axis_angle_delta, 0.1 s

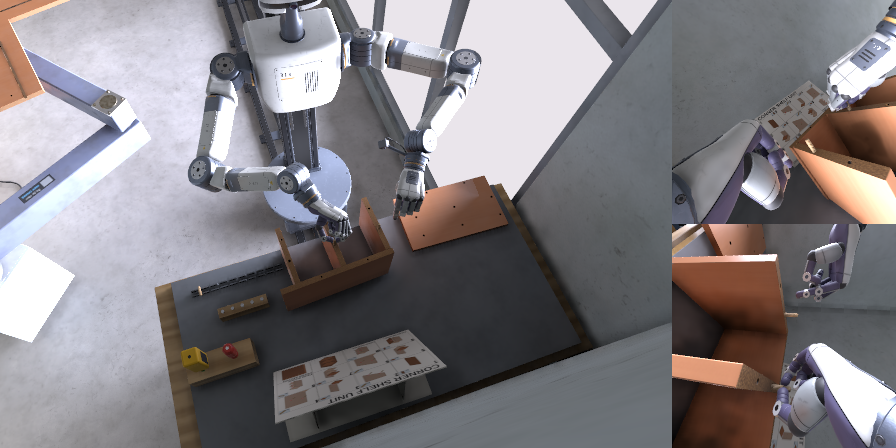R 704 -27 217, 78 -14 -61, 27 96 13, 0, tips 18 35 106, 19 53 108, 7 44 68, -10 41 61, -21 40 55. L 665 164 231, 46 -32 -83, -77 33 -55, 0, tips 21 -44 80, 17 -48 125, 6 -44 74, -10 -40 66, -22 -39 60. Base. Camera 1191 -153 1412, -41 11 -90, 25 97 0

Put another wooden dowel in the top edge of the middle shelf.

right position: 0.1 0.0 -0.3; gripper: 0.0; thumb: 0.0 0.1 -0.1; index: 0.0 -0.2 -0.1; middle: 0.0 0.0 0.0; ring: 0.0 0.0 0.0; little: 0.0 -0.1 0.1
left position: 0.0 0.0 0.0; thumb: 0.0 0.0 0.0; index: 0.0 0.1 0.0; middle: 0.0 0.0 0.0; ring: 0.0 0.0 0.1; little: 0.0 0.0 0.0
base: 0.0 0.0 0.0
